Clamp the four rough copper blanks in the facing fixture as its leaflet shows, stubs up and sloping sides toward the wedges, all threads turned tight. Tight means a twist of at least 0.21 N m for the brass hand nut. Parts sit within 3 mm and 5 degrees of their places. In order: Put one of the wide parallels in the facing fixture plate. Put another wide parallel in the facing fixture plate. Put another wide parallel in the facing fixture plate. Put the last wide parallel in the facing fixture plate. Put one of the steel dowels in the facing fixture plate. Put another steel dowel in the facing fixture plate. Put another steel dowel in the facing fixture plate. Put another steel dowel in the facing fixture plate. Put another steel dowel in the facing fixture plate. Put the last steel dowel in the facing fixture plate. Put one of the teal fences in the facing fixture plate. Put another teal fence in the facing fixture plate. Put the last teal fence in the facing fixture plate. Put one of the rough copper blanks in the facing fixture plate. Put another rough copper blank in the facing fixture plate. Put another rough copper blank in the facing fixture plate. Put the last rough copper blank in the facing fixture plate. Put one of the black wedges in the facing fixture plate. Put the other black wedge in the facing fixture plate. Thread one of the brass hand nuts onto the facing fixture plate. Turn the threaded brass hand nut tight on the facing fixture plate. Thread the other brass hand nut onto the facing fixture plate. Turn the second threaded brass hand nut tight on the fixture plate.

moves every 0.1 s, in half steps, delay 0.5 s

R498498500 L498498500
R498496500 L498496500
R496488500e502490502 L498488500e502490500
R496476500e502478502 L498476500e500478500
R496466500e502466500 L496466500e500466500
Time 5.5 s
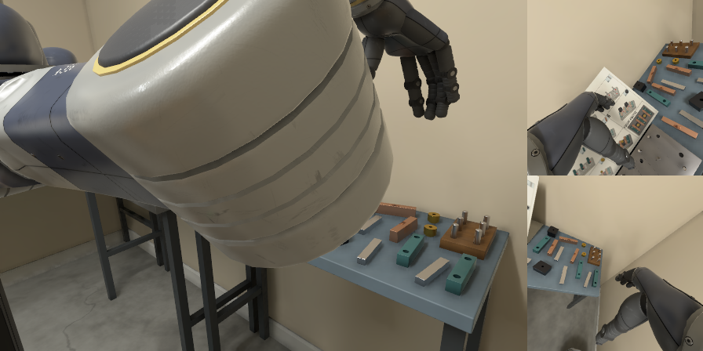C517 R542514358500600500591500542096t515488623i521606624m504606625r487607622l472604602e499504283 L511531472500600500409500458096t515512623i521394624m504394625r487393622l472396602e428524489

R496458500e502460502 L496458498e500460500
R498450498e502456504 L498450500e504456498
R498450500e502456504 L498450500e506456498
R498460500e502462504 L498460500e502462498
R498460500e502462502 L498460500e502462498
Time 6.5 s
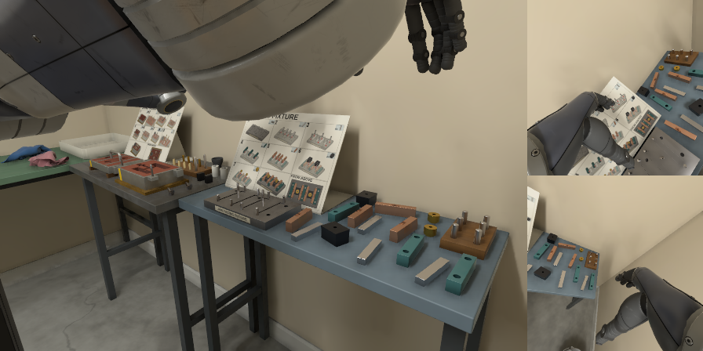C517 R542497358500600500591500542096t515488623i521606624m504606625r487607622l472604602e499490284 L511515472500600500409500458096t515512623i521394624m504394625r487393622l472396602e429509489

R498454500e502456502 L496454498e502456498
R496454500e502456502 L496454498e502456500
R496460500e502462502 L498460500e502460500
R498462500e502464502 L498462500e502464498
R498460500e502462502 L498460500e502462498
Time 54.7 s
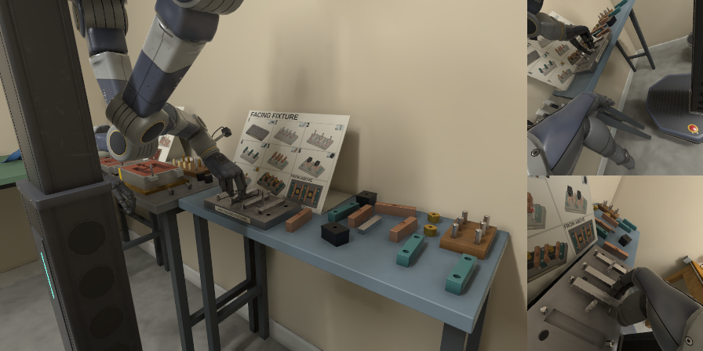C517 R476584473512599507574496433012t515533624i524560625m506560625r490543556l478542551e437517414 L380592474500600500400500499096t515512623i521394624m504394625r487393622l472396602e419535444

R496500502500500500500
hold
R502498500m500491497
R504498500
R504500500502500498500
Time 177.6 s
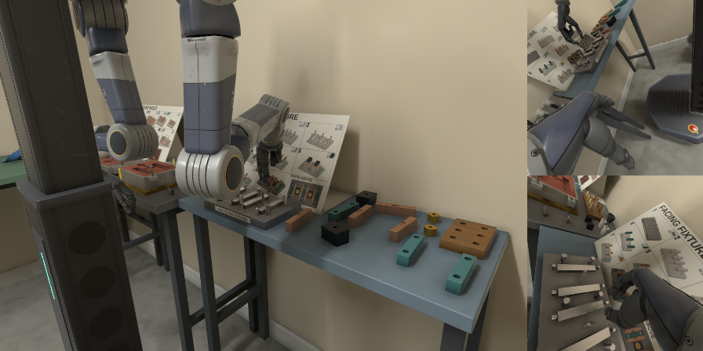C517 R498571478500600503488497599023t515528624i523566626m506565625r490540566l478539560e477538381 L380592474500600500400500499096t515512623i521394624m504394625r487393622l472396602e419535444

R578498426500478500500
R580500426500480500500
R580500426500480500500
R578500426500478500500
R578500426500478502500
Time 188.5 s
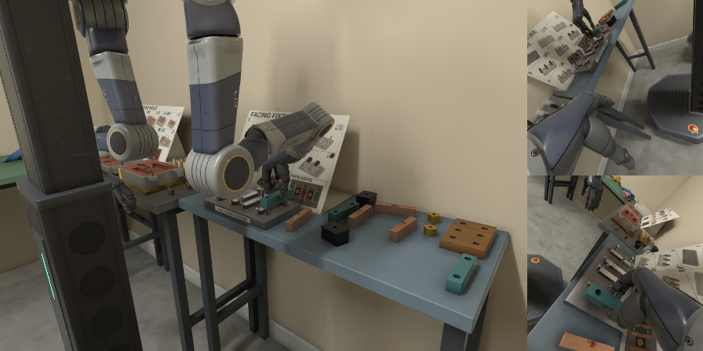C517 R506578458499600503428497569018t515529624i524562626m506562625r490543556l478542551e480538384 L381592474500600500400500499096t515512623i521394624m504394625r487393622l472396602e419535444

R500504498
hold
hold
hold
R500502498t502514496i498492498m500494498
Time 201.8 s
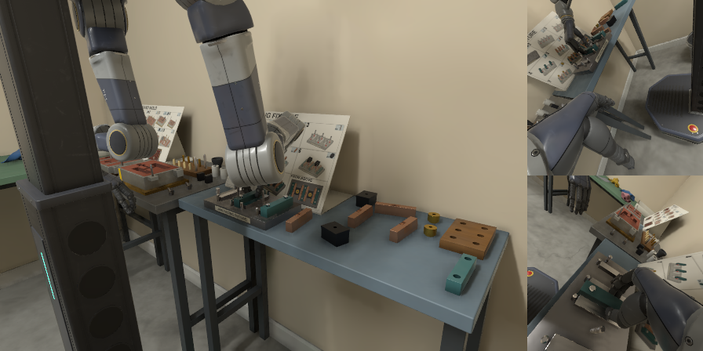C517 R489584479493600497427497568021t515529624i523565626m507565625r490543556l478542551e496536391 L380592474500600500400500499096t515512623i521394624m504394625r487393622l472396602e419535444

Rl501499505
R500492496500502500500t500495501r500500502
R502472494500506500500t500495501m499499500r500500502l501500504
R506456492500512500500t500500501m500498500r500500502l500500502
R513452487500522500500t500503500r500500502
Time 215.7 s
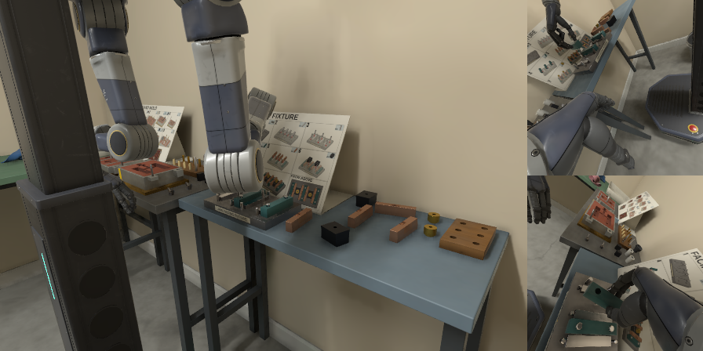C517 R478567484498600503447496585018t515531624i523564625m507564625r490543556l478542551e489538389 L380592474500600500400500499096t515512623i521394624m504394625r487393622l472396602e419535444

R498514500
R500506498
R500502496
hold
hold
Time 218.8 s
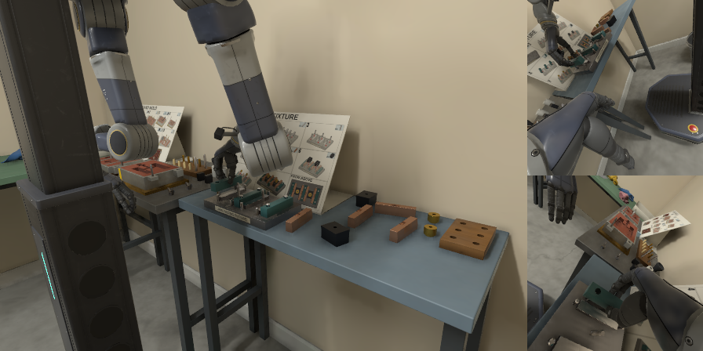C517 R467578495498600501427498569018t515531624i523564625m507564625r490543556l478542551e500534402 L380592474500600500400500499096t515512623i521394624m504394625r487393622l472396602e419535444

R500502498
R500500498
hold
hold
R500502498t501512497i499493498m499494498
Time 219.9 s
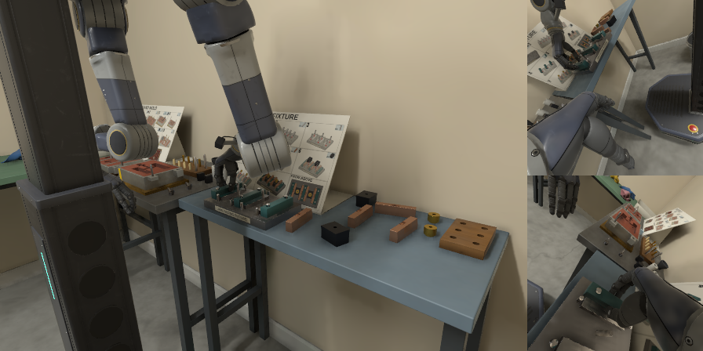C517 R467584494498600501427498569019t515530624i523564625m506564625r490543556l478542551e499534402 L380592474500600500400500499096t515512623i521394624m504394625r487393622l472396602e419535444

Rt500494501r500499505l500499504
Rr500499503l501497504
Rr500501504l501498504
R500494496t500496500r500500504l501499504
R502476494
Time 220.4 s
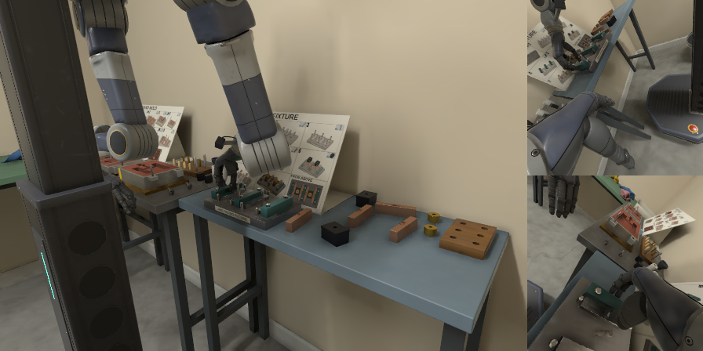C517 R467584495498600501427498569028t515526624i523569625m506569625r490543557l478541552e499534402 L380592474500600500400500499096t515512623i521394624m504394625r487393622l472396602e419535444

R509454488t500499500r500500502
R523440479500498500500t500502500l500500501
R540446464500496500500r500499501
R559464449502496502500t500502500r500499501
R571482440502496502500
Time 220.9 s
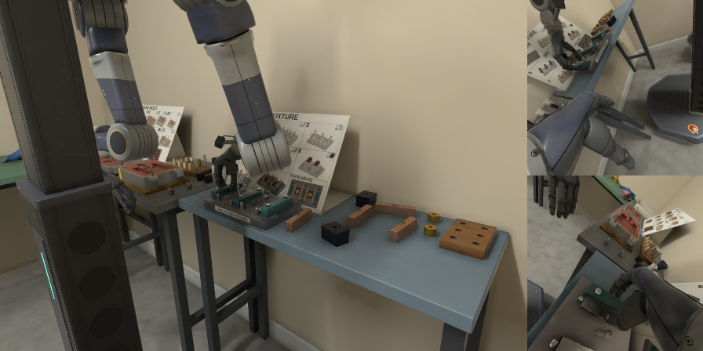C517 R467582494498600501427498569033t515522624i523570625m506570625r490541564l479539558e499534402 L380592474500600500400500499096t515512623i521394624m504394625r487393622l472396602e419535444

R576494436
R576498434500496500500
R576500434500494502500
R576502436
R576500436500496500500
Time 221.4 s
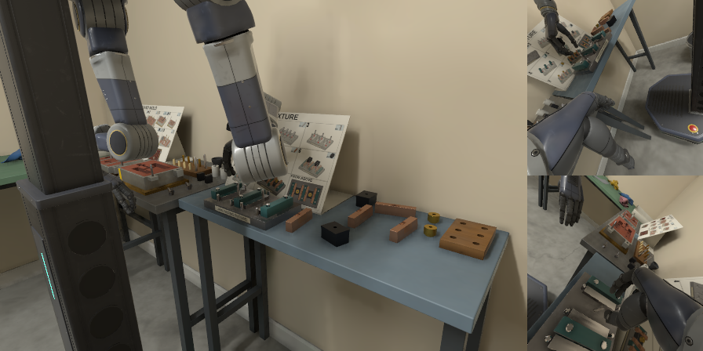C517 R478570486497600503426496567032t515523624i523570625m506570625r490540566l479539560e498535396 L380592474500600500400500499096t515512623i521394624m504394625r487393622l472396602e419535444

R576500436500496500500
R576500436500496502500
R576510438500496502500
R571524440500496500500
R555534453500496500500
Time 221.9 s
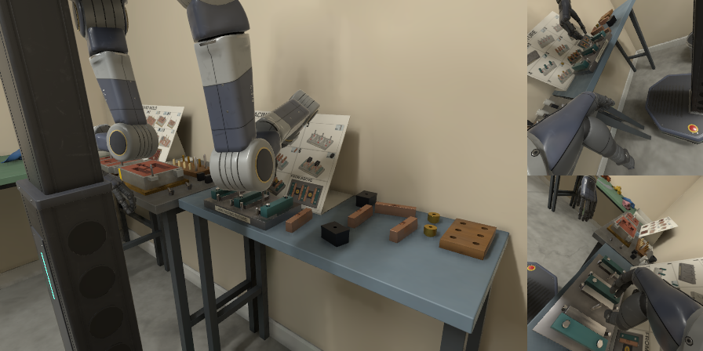C517 R499570468496600504424495565031t515524624i523570625m506570625r490540566l479539560e490537387 L380592474500600500400500499096t515512623i521394624m504394625r487393622l472396602e419535444

R527542475
R509538490
R500524498
R498512500
R498506498
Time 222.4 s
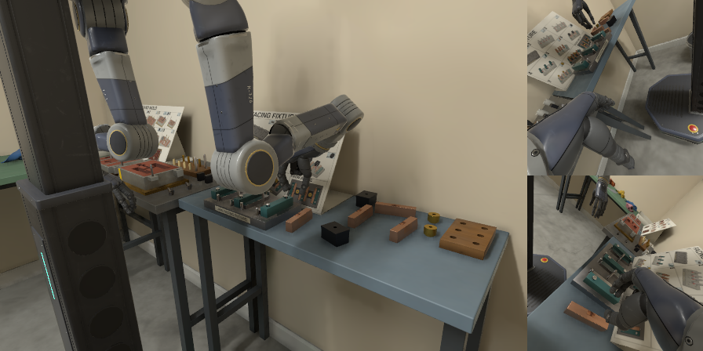C517 R520573452495600505422493562031t515523624i523570625m506570625r490540566l479539560e491537386 L381592474500600500400500499096t515512623i521394624m504394625r487393622l472396602e419535444

R498502498
hold
hold
hold
R500510498
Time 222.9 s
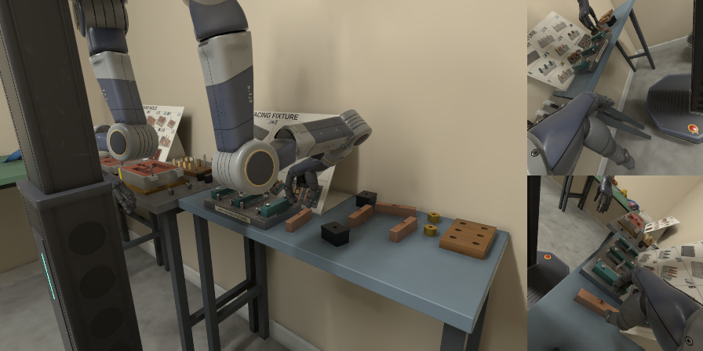C517 R522581450494600504421493561031t515524624i523570625m506570625r490540566l479539560e491537386 L380592474500600500400500499096t515512623i521394624m504394625r487393622l472396602e419535444

R500522498498498500500
R500530498
R500534498
R500526498
R498516498
hold
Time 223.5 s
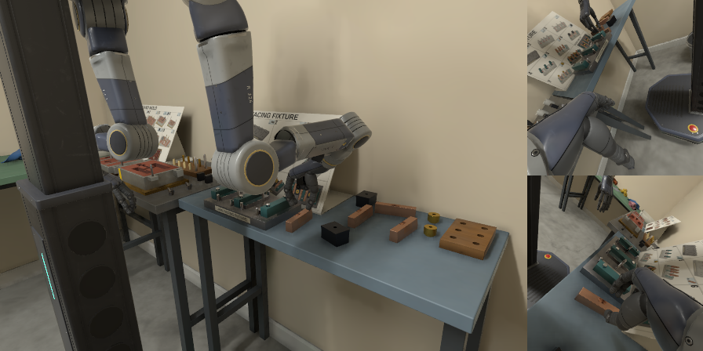C517 R522583450495600504421493561031t515523624i523570625m506570625r490540566l479539560e491537386 L380592474500600500400500499096t515512623i521394624m504394625r487393622l472396602e419535444

hold
hold
Rt500505500i500495500m500495500
hold
Rt500505500i500495500m500495500
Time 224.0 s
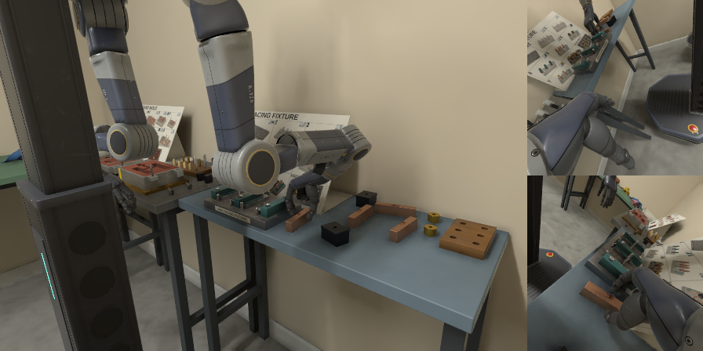C517 R522589450494600503421494561031t515523624i523570625m506570625r490540566l479539560e491537386 L381592474500600500400500499096t515512623i521394624m504394625r487393622l472396602e419535444

Rt500505500i500495500m500495500
Rt500504500i500495500m500495500
Rt500504500i500495500m500495500
Rt500501500i500499500m500499500
Rt501512496i499495498m499495497r500500499l500500499
Rt502523492i499490496m499490495r500500497l501500497
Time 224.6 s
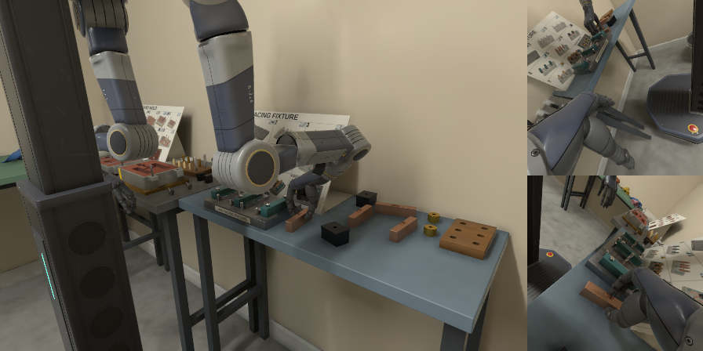C517 R522589450495600503421494561021t515529624i523564625m506564625r490540566l479539560e491537386 L381592474500600500400500499096t515512623i521394624m504394625r487393622l472396602e419535444

Rt503530487i498486494m499486493
Rt503528488r500500497
Rt503528488i498485494m499486493r500500497l501500497
Ri498485495
Rr500500497
Rr500500497l500500498
R498492500
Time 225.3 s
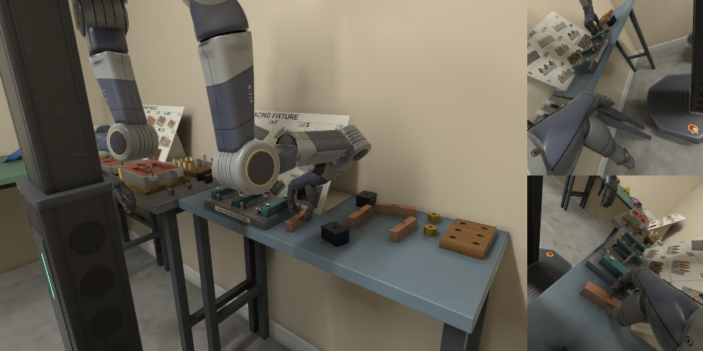C517 R522589450495600503421494561013t515532624i524561625m506561625r490540563l479539557e491537386 L381592474500600500400500499096t515512623i521394624m504394625r487393622l472396602e419535444

R498482500
R500466498i497485494r500501498l500501499
R500452498
R494438502
R487422509498502502500m500487494r499501499l500501499e512498497
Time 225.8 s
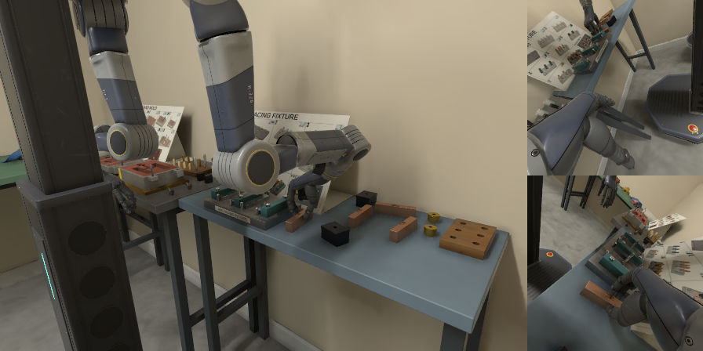C517 R522589450495600503421494561013t515533624i524561625m505561625r491540559l479539554e491537386 L381592474500600500400500499096t515512623i521394624m504394625r487393622l472396602e419535444

R471422524498504502500e514498499
R450436541496506502500
R431458556496506504500r500502499l500501499
R420478566496506504500
R418496568496506504500
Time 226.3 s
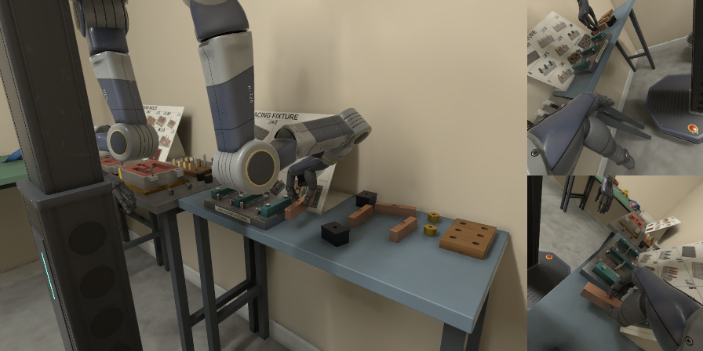C517 R521578450494600503421494561013t515533624i524560625m505560625r491541557l479540552e491537386 L381592474500600500400500499096t515512623i521394624m504394625r487393622l472396602e419535444

R420506568498506504500
R435518553498506504500
R462532530
R485534511
R496524502502502500500
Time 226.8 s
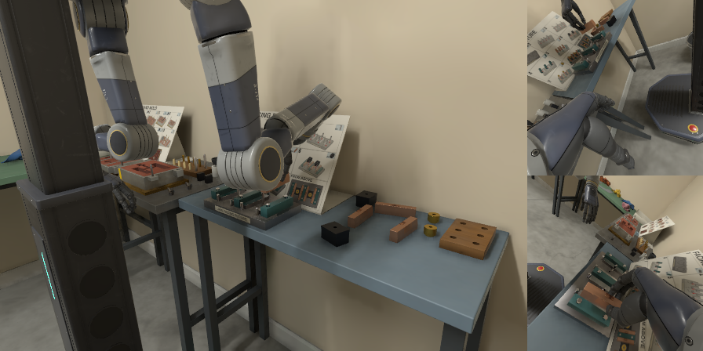C517 R505566464492600500424494565013t515533624i524560625m506561625r490543556l478542551e493537387 L380592474500600500400500499096t515512623i521394624m504394625r487393622l472396602e419535444

R500512498
R502504498
R500500498
hold
hold
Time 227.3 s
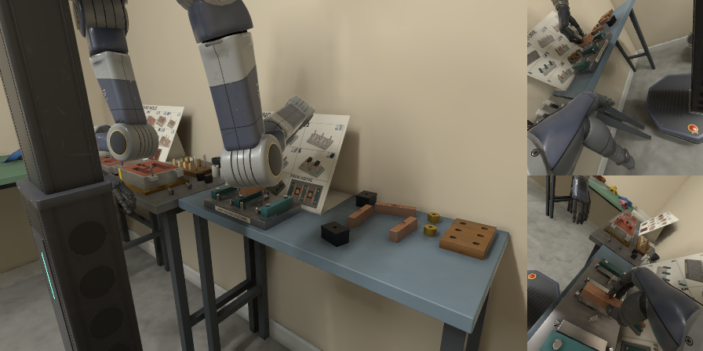C517 R493573474490599498427494568013t515533624i524560625m506560625r490543556l478542551e494537390 L380592474500600500400500499096t515512623i521394624m504394625r487393622l472396602e419535444

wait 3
R500498498496500500500
R500502498494500500500
R498502498496500500500
R498502498498500500500
R500502498
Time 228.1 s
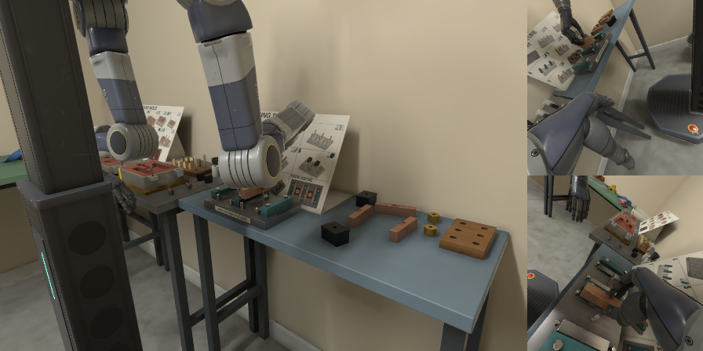C517 R493575474490600499427494568013t515533624i524560625m506560625r490543556l478542551e493537389 L380592474500600500400500499096t515512623i521394624m504394625r487393622l472396602e419535444

R500502498
R498504498
R496506500
R496508500
R498508500
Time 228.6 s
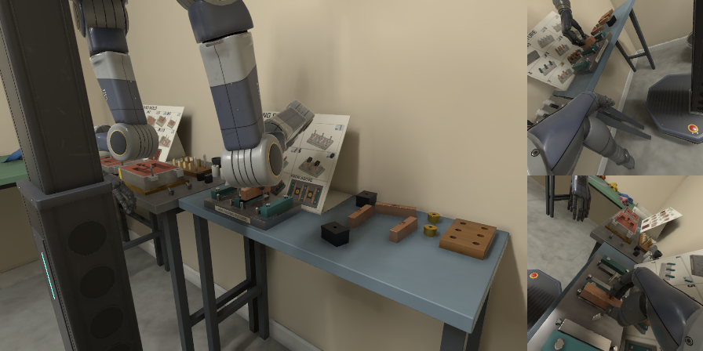C517 R493576474490599495427496568013t515533624i524560625m506560625r490543556l478542551e494537390 L381592474500600500400500499096t515512623i521394624m504394625r487393622l472396602e419535444

R498504500i497484493m500487495
R496498500
R498498500
hold
R498498498
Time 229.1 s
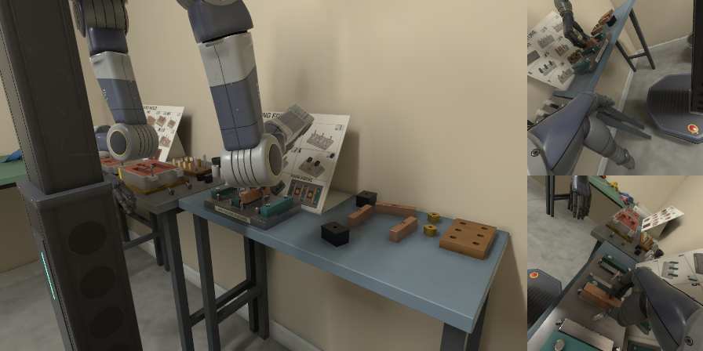C517 R493579474490599495427496568013t515533624i524560625m506560625r490543556l478542551e494537390 L380592474500600500400500499096t515512623i521394624m504394625r487393622l472396602e419535444

hold
hold
R500500498t501515495i499492497m500494497
Rt500501500i500500501m500499500
Rt500499500i500502500m500502500
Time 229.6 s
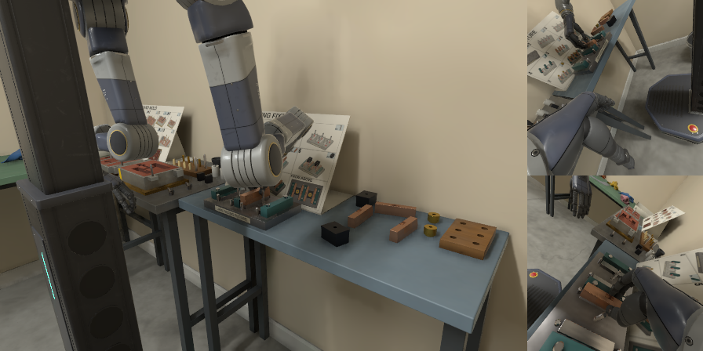C517 R493580475491599495427496568013t515532624i523560625m507560625r490543556l478542551e494537390 L380592474500600500400500499096t515512623i521394624m504394625r487393622l472396602e419535444

Rt500498500i500503500m500503500
Rt500497499i500503499m500504500
Rt500496500i500505500m500505501r500499502l500499501
R498500498i500503500m500505501r500498506l501497503
Rm499505500r500499504l500499504
Rm499505500r500497504l500499503
Ri501501500m499504501r500499505l500499505
R498488498m500502501
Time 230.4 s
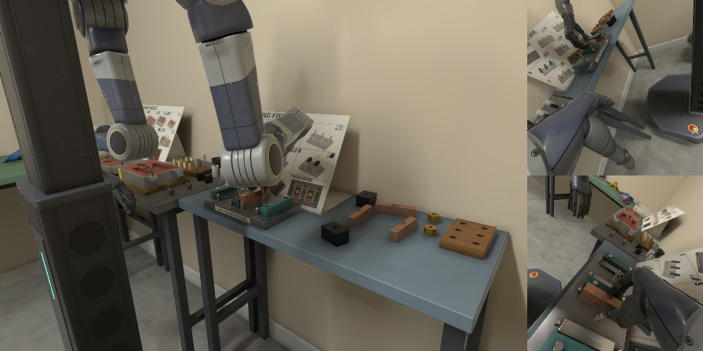C517 R493580475490599495427496568020t515529624i523564625m507564625r490543556l478542551e494537390 L380592474500600500400500499096t515512623i521394624m504394625r487393622l472396602e419535444

R498470498t500501500r500501503l501500504
R512452495500500498500m500498500r500500502
R535442488502500498500m500498500
R559452479m500498500r500500501
R584476471504500498500
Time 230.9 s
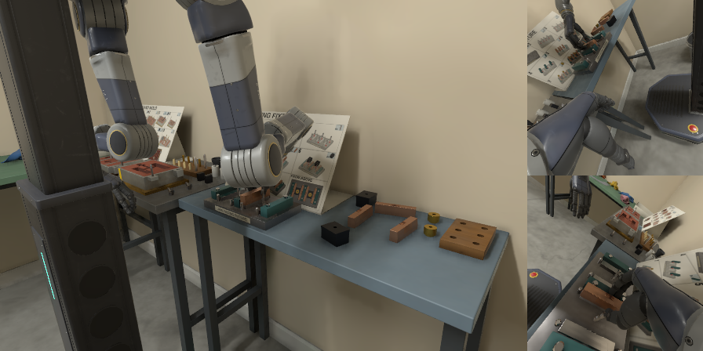C517 R493580475490599495427496568027t515526624i524567625m506569625r490540563l478539557e494537390 L380592474500600500400500499096t515512623i521394624m504394625r487393622l472396602e419535444

R598494467
R600500465502500500500
R600500465504500498500e544488498
R600498465
R600498465502500498500
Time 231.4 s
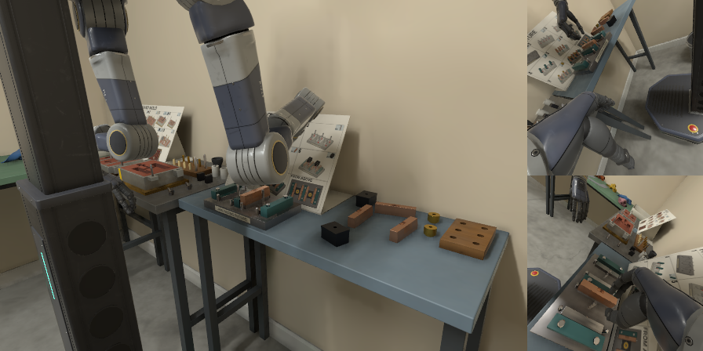C517 R502568472492600497427496568026t515527624i524567625m506568626r490540566l479539560e497536391 L380592474500600500400500499096t515512623i521394624m504394625r487393622l472396602e419535444

R600498467504500498500
R598500467
R598500465502500496500
R596508467504500496500
R588526471
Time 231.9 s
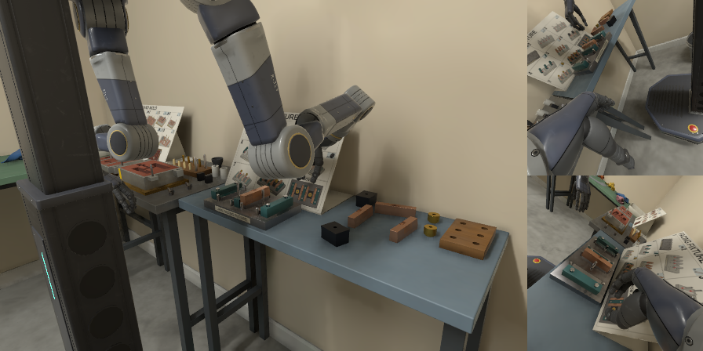C517 R531568463493600500427494568026t515527624i524567625m506568626r490540566l479539560e507533391 L381592474500600500400500499096t515512623i521394624m504394625r487393622l472396602e419535444

R563542479502500498500
R527548489
R502542498
R496528500
R496514500
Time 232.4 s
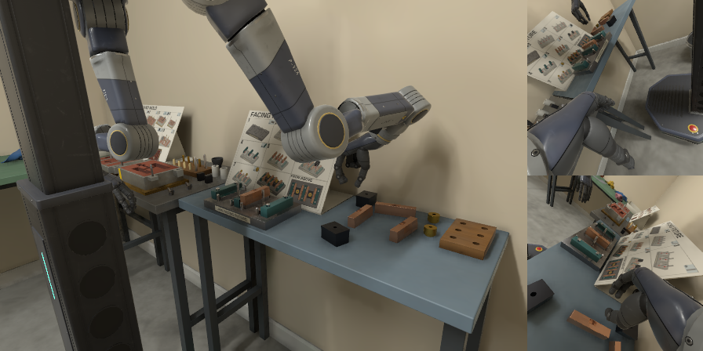C517 R558570454494600504427493568026t515527624i524567625m506568626r490540566l479539560e522526391 L381592474500600500400500499096t515512623i521394624m504394625r487393622l472396602e419535444

hold
R498502498
hold
hold
hold
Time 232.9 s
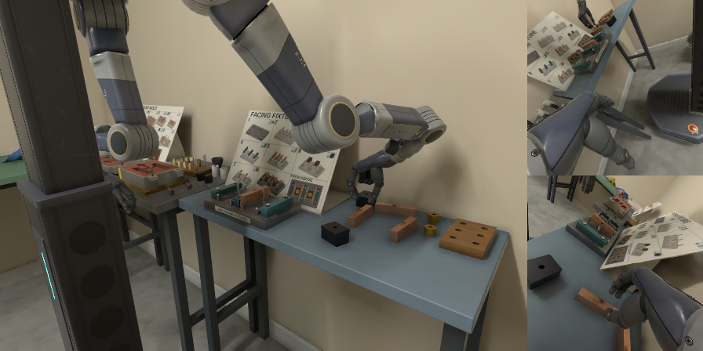C517 R564580452494600505427493568026t515527624i524567625m506567626r490540566l479539560e527522394 L381592474500600500400500499096t515512623i521394624m504394625r487393622l472396602e419535444

R498508500
R498522498
R498530498502500500500
R498532500
R498526500
R498516500
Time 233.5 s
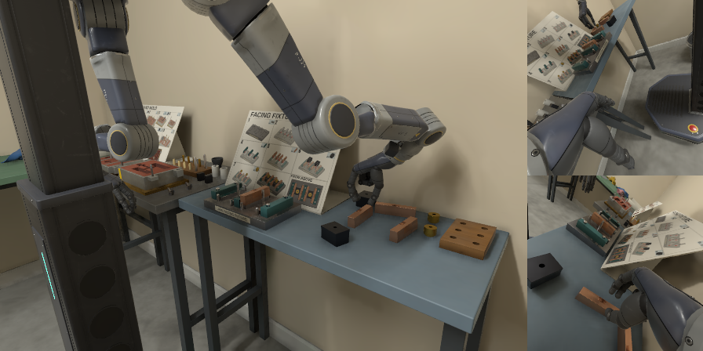C517 R564581452495600504427493568026t515527624i524567625m506567626r490540566l479539560e526522394 L381592474500600500400500499096t515512623i521394624m504394625r487393622l472396602e419535444

hold
hold
hold
hold
Rt500505500i500495500m500495500
